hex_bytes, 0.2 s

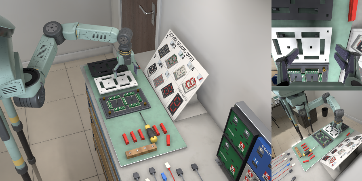R -52 1046 1285, 0 100 1, 94 0 34, 106. Base. Camera 1115, 0 67 74, 100 0 0

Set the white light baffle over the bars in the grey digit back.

7FD8008298008008001CF800800800
